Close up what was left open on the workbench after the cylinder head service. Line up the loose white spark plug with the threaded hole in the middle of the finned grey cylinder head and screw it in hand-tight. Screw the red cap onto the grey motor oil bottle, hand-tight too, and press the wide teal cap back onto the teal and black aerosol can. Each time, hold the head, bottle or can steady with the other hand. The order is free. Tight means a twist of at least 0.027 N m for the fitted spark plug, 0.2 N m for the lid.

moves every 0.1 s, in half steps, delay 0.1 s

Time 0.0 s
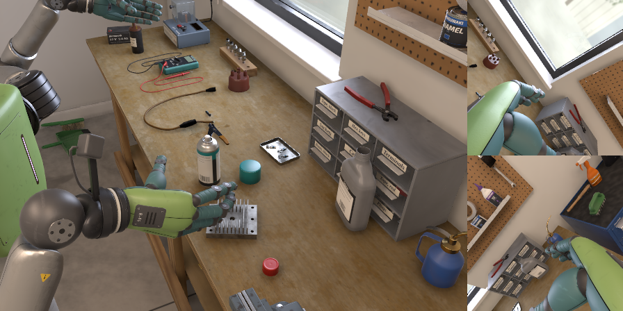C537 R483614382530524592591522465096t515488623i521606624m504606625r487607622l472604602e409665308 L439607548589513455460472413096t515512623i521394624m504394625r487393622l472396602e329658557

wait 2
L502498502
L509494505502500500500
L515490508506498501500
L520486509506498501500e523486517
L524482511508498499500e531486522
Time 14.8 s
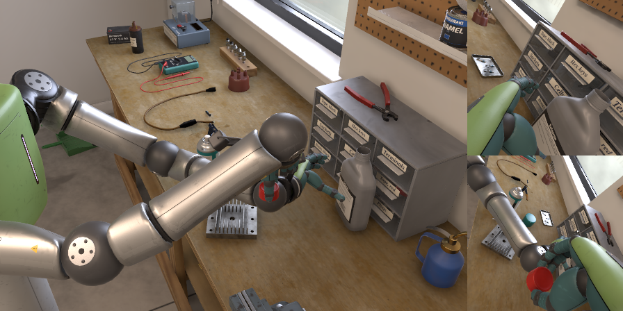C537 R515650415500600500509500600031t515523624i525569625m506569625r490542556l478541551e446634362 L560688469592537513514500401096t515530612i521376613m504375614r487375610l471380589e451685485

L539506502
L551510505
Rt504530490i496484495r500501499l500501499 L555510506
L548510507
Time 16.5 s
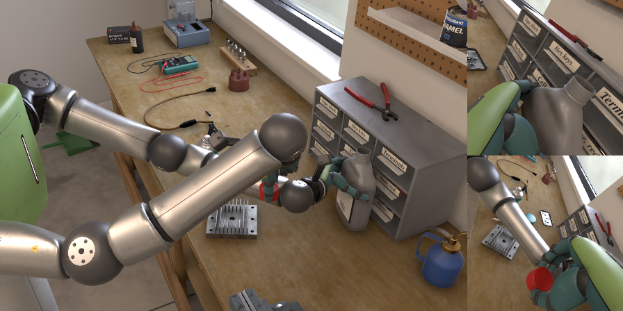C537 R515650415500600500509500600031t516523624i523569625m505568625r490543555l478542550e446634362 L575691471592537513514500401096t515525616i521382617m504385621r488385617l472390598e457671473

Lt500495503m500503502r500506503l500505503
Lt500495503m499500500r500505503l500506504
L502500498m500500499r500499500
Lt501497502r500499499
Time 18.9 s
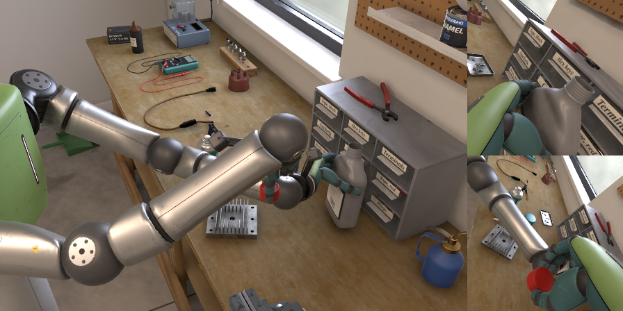C537 R515650415500600500509500600031t515523624i523569625m505569625r490543555l478542550e446634362 L568686468592537513514500401096t513512622i521387618m503388623r487389620l473396602e455677479

hold
L500494498
Li499509503r502511503
hold
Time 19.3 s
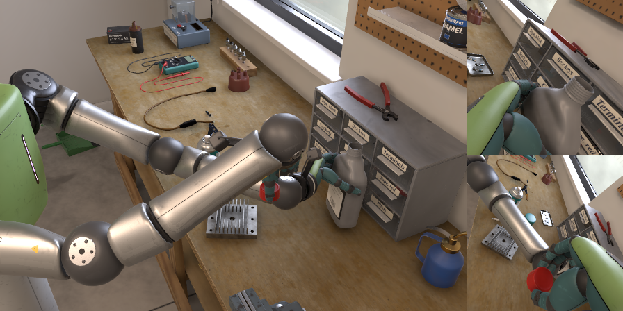C537 R515650415500600500509500600031t515523624i523569625m505569625r490543555l478542550e446634362 L568685468592537513514500401096t513512622i521387618m503388623r487389620l472396602e455677479

hold
R500508500 L478496499500506500500
R500518500 L453496497500512500500e478546558
R498514500 L432498494500518500500
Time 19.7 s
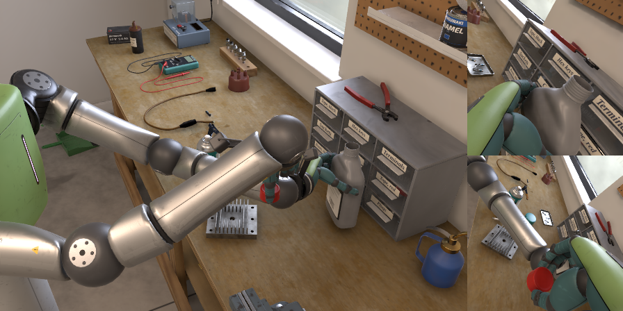C537 R515651415500600500509500600031t515523624i523569625m505569625r490543555l478542550e446635362 L566685467592537511512500401096t514512622i520387618m503388623r487390620l472396602e454679481

L419498487500524500500
L415498474500526500500t501477503m502514502r502512503
L413496458500524500500e462542546
L421496443500522500500e473530522
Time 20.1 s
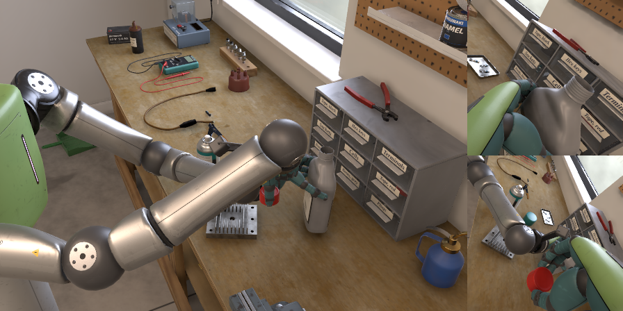C537 R515653415500600500509500600031t515523624i523569625m505569625r490543555l478542550e446636361 L550685464593538496496500400096t514512622i520387618m503388623r486390620l472396602e445692495

L430496433500518500500e478524503
L435498427500516500500e484520488
L438498422500516500500e489518477
L442498420500514500500e489514469
